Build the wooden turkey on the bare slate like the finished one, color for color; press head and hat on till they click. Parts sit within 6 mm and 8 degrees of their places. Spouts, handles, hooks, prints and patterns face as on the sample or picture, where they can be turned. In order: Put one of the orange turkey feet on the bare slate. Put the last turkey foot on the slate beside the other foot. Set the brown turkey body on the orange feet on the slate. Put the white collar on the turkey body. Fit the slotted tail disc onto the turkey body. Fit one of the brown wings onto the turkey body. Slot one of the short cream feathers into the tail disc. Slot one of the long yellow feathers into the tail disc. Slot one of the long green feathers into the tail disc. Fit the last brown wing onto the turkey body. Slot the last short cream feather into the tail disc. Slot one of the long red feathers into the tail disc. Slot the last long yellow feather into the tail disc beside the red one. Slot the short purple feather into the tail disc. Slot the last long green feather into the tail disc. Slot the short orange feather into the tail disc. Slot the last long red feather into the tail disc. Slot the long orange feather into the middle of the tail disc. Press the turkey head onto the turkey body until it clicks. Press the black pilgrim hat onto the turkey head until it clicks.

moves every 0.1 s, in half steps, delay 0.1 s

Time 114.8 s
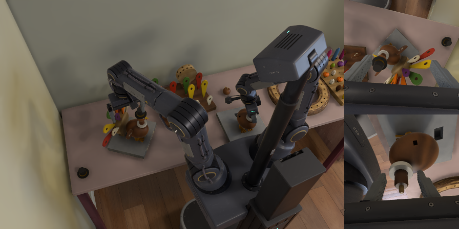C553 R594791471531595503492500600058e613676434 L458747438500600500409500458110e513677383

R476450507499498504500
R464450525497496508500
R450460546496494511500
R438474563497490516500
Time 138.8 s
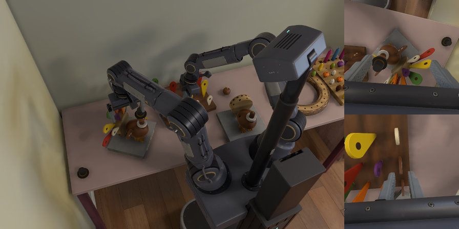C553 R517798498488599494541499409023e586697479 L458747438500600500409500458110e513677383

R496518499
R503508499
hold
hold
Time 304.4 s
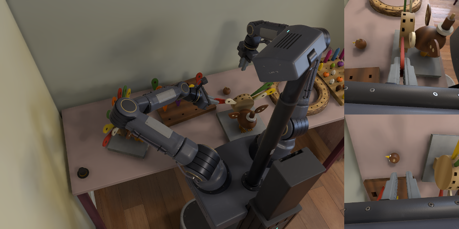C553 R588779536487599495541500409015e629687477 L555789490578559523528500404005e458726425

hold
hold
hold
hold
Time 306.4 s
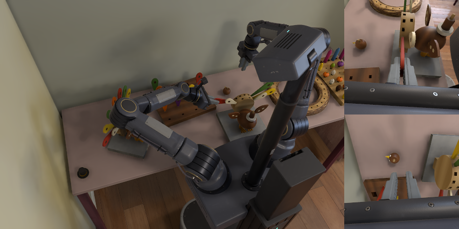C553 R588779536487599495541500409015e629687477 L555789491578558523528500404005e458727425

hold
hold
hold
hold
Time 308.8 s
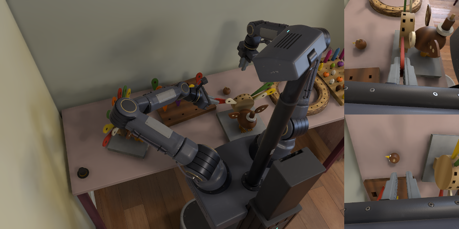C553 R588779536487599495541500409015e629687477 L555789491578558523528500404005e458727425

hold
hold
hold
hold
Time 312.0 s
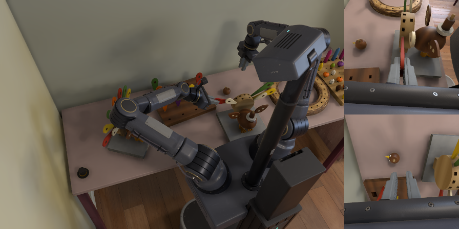C553 R588779536487599495541500409015e629687477 L555789491578558523528500404005e458727425

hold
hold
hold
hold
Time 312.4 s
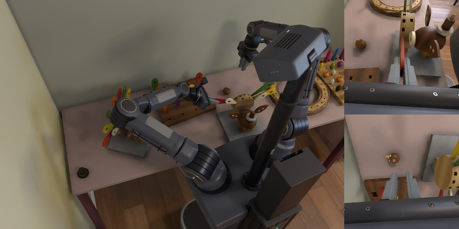C553 R588779536487599495541500409015e629687477 L555789491578558523528500404005e458727425

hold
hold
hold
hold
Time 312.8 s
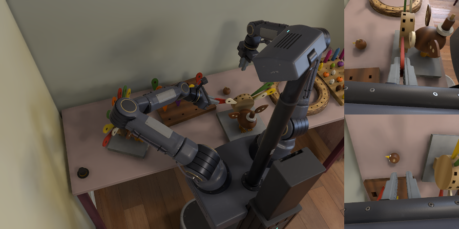C553 R588779536487599495541500409015e629687477 L555789491578558523528500404005e458727425

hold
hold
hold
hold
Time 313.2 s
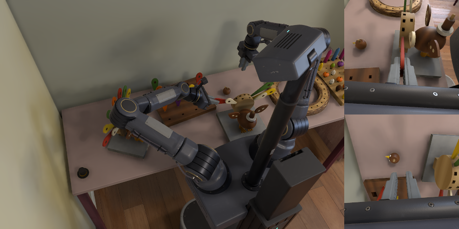C553 R588779536487599495541500409015e629687477 L555789491578558523528500404005e458727425

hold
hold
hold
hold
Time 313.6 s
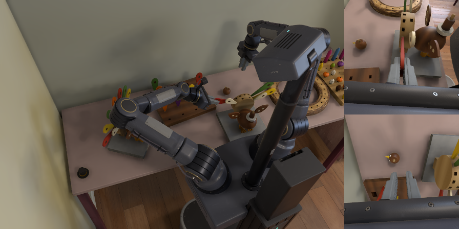C553 R588779536487599495541500409015e629687477 L555789491578558523528500404005e458727425

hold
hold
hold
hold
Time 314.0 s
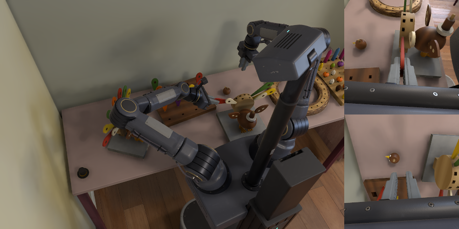C553 R588779536487599495541500409015e629687477 L555789491578558523528500404005e458727425

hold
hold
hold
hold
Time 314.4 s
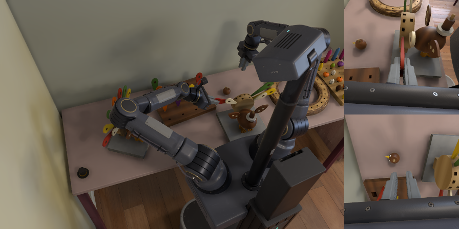C553 R588779536487599495541500409015e629687477 L555789491578558523528500404005e458727425

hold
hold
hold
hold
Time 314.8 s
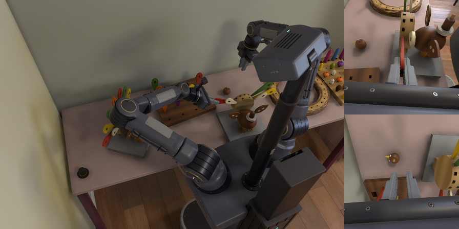C553 R588779536487599495541500409015e629687477 L555789491578558523528500404005e458727425

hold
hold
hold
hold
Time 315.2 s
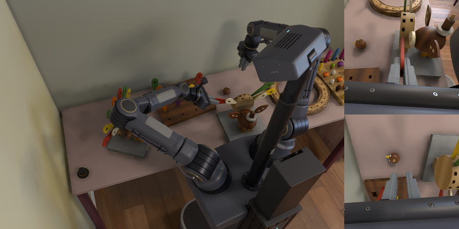C553 R588779536487599495541500409015e629687477 L555789491578558523528500404005e458727425

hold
L505508498500500500500
L501510498501500498500
L495512496501500496500
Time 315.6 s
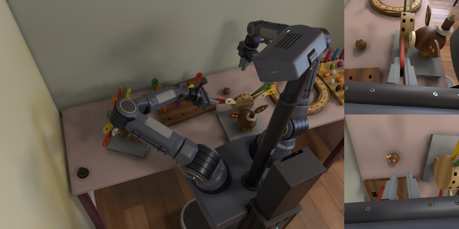C553 R588779536487599495541500409015e629687476 L554790490579557523528500404005e457728425

L491514495501500496500
L490512492503500499500
L491510495502500501510
L495506496500500500500
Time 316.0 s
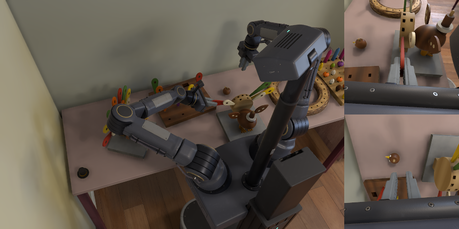C553 R588779536487599495541500409015e629687476 L553792490581554524528500404005e455733423

hold
hold
hold
hold
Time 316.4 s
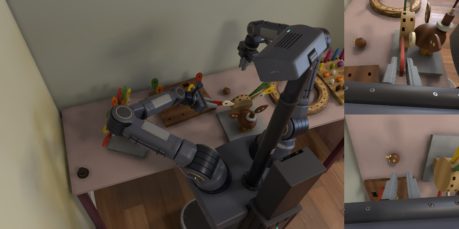C553 R588779536487599495541500409015e629687476 L552792490581554524528500404015e454734422

L499498497
L493494495
L481486493e492504480
L465476490499500502500e489498464
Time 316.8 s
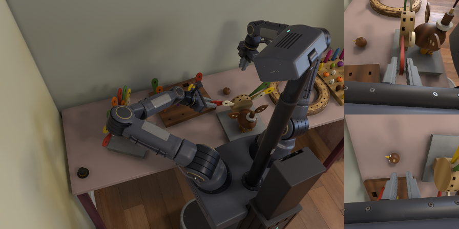C553 R588779536487599495541500409015e629687476 L550791489581554524528500404015e453733420

L453468490499500504508
L456472499496502511500
L464480513493502521500
L474486525490500528500
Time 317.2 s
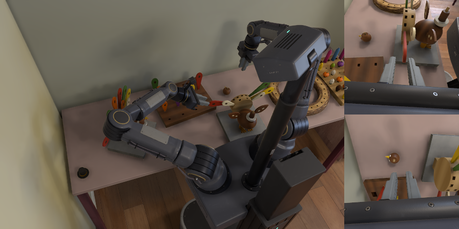C553 R588779536487599495541500409015e629687476 L540785489576562521528499404023e455726415

L480492533489500532500
L485496537488500534500
L487498538489500537500
L486496540489500537500e554464553
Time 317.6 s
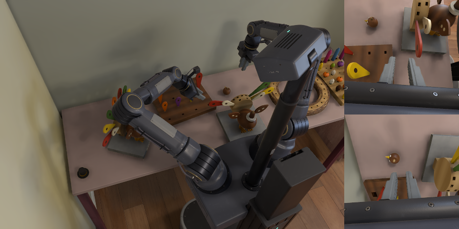C553 R588779536487599495541500409015e629687476 L536784498557581515528498404023e467712424

L487496538488500534500e551476554
L485498537487500536500e553482555
L485496537489500537500
L487496538489500537500
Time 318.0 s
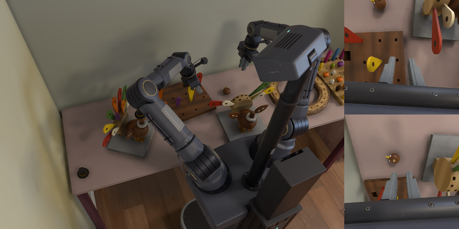C553 R588779536487599495541500409015e629687476 L533784506533594507528497404023e478708435

L487494538487500536500
L485494537487500536500
L483496536489502537500
L486498535491502533500
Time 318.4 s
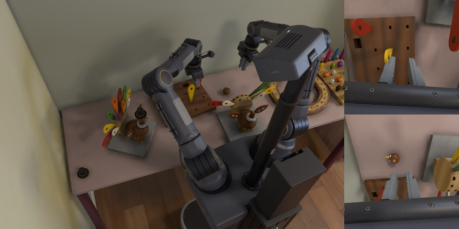C553 R588779536487599495541500409015e629687476 L530783515506600498529496404023e492708448

L487500531489500530500
L488508521492500523500
L492516512497500516500
L492520504499500508500
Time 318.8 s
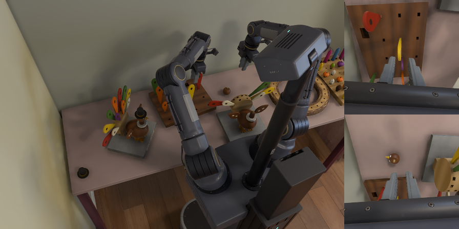C553 R588779536487599495541500409015e629687476 L527785521489599492529495405023e501711456

L494522498e495514509
hold
L499504497
hold
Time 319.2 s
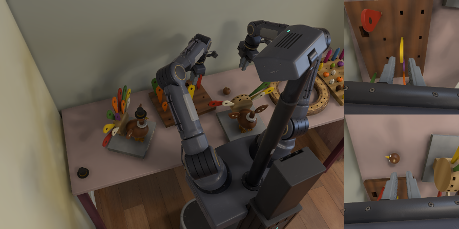C553 R588779536487599495541500409015e629687476 L527788521487599492529496405023e501713457

hold
hold
hold
hold
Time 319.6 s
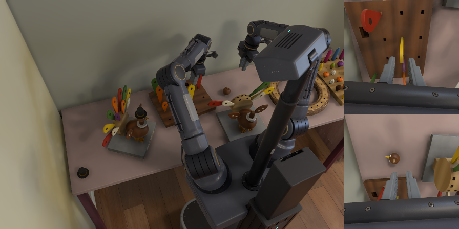C553 R588779536487599495541500409015e629687476 L527788521487599492529496405023e501713457

hold
hold
hold
hold
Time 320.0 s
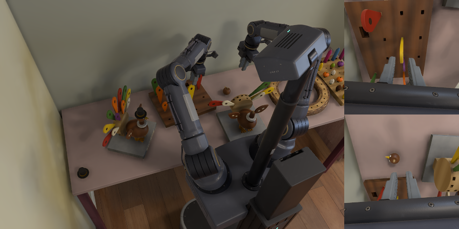C553 R588779536487599495541500409015e629687476 L527788521488599492529496405023e501713457

hold
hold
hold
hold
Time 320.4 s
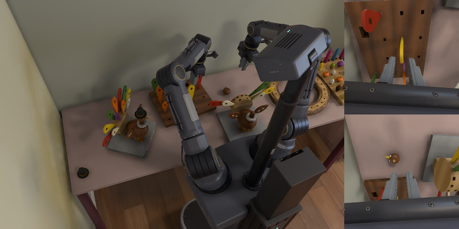C553 R588779536487599495541500409015e629687476 L527788521488599492529496405023e501713457

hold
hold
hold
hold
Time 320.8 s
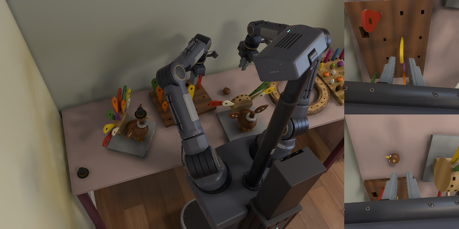C553 R588779536487599495541500409015e629687476 L527788521488599492529496405023e501713457

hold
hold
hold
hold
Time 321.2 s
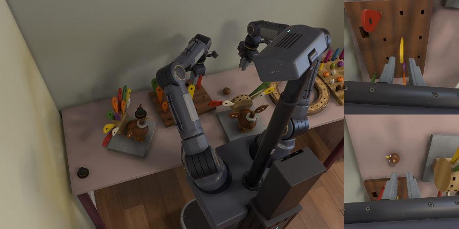C553 R588779536487599495541500409015e629687476 L527788521488599492529496405023e501713457

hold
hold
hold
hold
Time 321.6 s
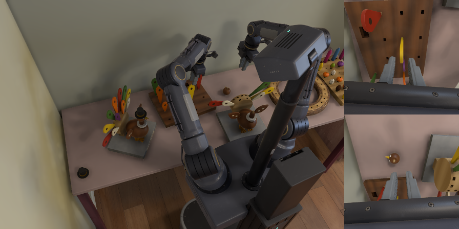C553 R588779536487599495541500409015e629687476 L527788521488599492529496405023e501713457

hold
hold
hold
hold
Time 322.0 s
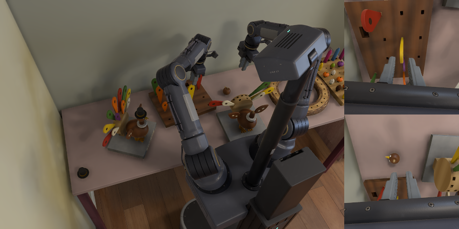C553 R588779536487599495541500409015e629687476 L527788521488599492529496405023e501713457

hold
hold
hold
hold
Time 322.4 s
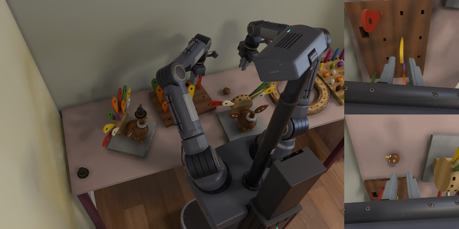C553 R588779536487599495541500409015e629687476 L527788521488599492529496405023e501713457

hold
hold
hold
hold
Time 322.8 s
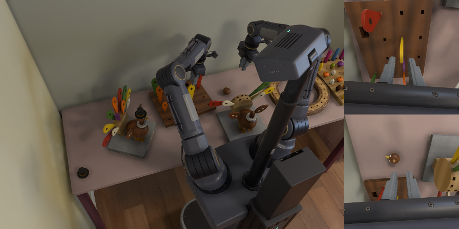C553 R588779536487599495541500409015e629687476 L527788521488599492529496405023e501713457

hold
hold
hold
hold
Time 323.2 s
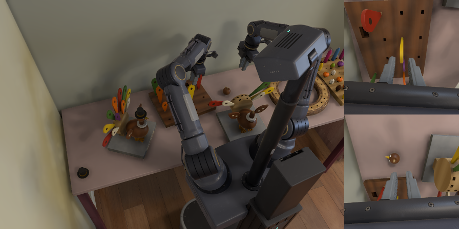C553 R588779536487599495541500409015e629687476 L527788521488599492529496405023e501713457

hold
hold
L499500496502498501500
L500504494502494501500
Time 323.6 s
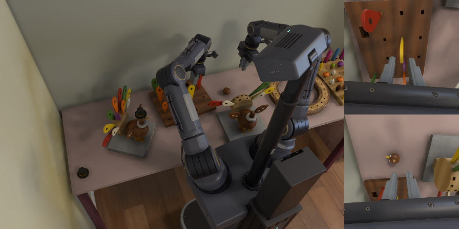C553 R588779536487599495541500409015e629687476 L527788521487599492530496405023e501713457

L498508493504490501500
L499514491504486501500
L499520491504486501500
L499526491504488501500
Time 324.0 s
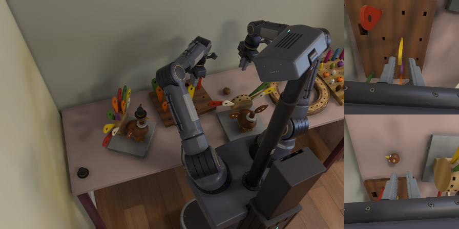C553 R588779536487599495541500409015e629687476 L527791520487599493539499408023e500712456

L496532492
L494536494502498501500
L495532496
L497520497
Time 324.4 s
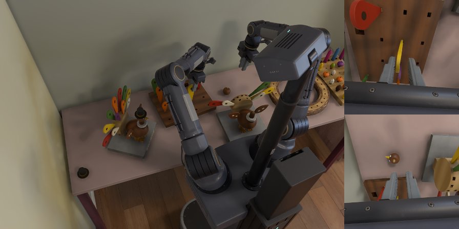C553 R588779536487599495541500409015e629687476 L526799519487599494541500409023e500714457

L499508497
hold
L499498497
L499498497500500500476
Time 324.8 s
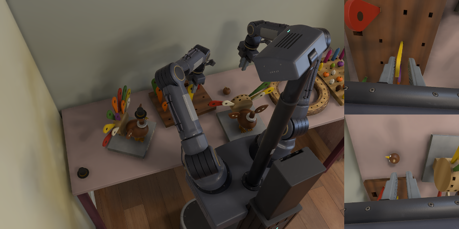C553 R588779536487599495541500409015e629687476 L526800519487599494541500409023e499714457

hold
hold
hold
hold
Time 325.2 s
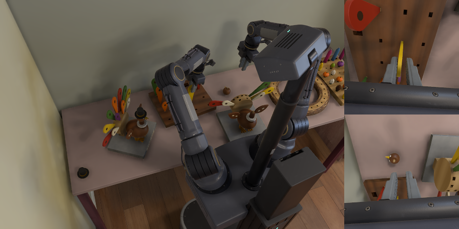C553 R588779536487599495541500409015e629687476 L526800519487599494541500409006e499714457

hold
L499496497
L501488498
L501476498
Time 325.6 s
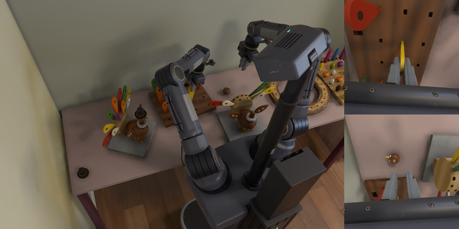C553 R588779536487599495541500409015e629687476 L526799519487599494541500409005e500714457

L501454496501500498500e495488490
L505434493502500494500e490480480
L509422486505502485500e478472465
L519418477509506474500
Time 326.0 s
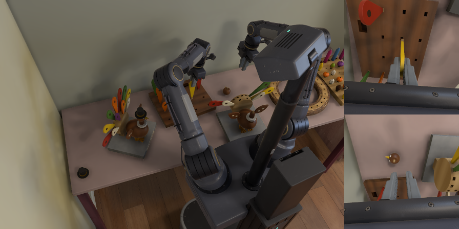C553 R589779536487599495541500409015e629687476 L527786518492600496541500409005e497709452

L523428472511506468500
L524442468509506467500
L528456463510506465500
L532466456512506466500
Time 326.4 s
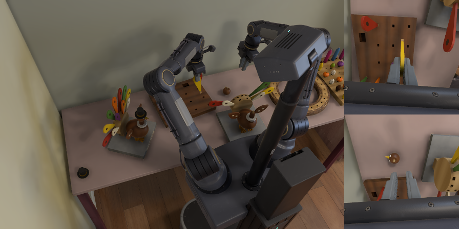C553 R588779536487599495541500409015e629687476 L532773511517598504536498407005e488702439

L534476451512506466500
L537484447512506466500e455498442
L539490444514504467500e455502442
L539494442514504467500
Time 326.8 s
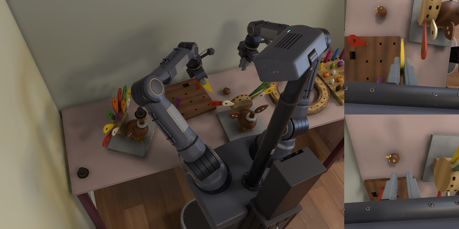C553 R588779536487599495541500409015e629687476 L540769500542590513532499405005e479700425

L543498445513506469500
L542504453510506472500
L540512470507504479500
L539520486505502487500
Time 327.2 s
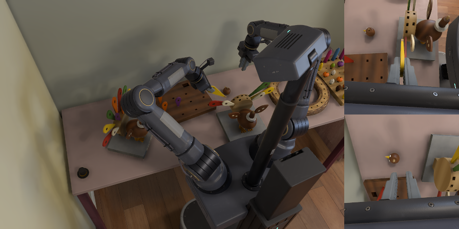C553 R588779536487599495541500409015e629687476 L549770490559578518528500404005e472702417

L531520496
L521516501
L511508500
hold
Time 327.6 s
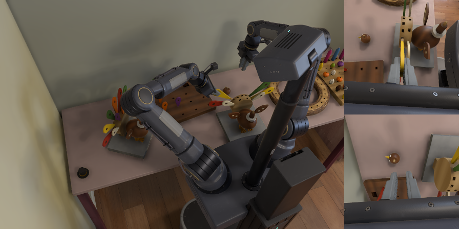C553 R588779536487599495541500409015e629687476 L554774490562577518528500404005e473704421

hold
hold
hold
hold
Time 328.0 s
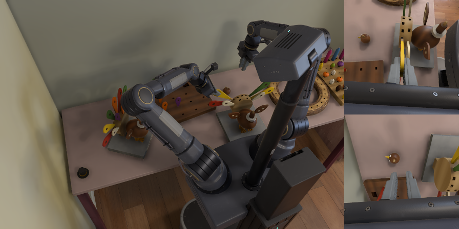C553 R588779536487599495541500409015e629687476 L554774490561577518528500404005e473703421

hold
hold
hold
hold
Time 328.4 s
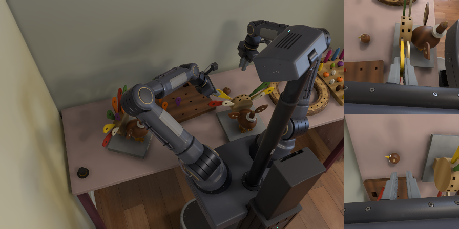C553 R588779536487599495541500409015e629687476 L554774490561577518528500404005e473703421

L503500499
L506500500
L508502503
L508504503
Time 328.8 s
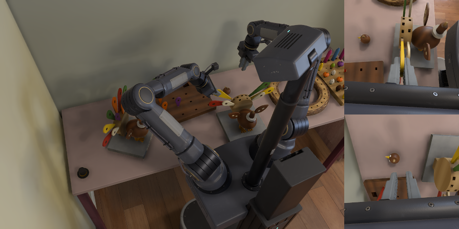C553 R588779536487599495541500409015e629687476 L555774491561577518528500404005e473704422

L508506501
L511504500
L511502500499500502500
L510498501
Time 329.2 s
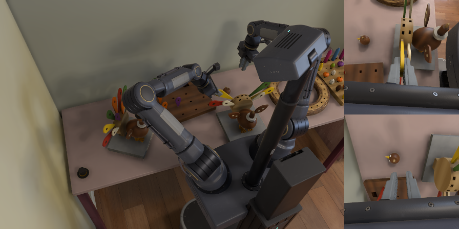C553 R588779536487599495541500409015e629687476 L557775491561577518528500404005e474703424

L510498501501500503500
L510502501
L511506500499500502500
L509510499
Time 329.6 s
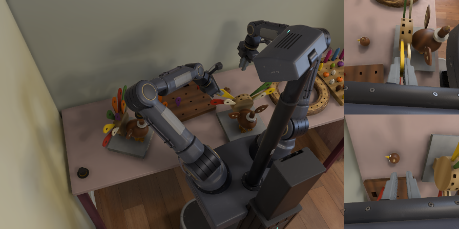C553 R588779536487599495541500409015e629687476 L559775492561577518528500404005e476703425

L508512501e502508513
L510512501e501508515
L510514501
L513514500
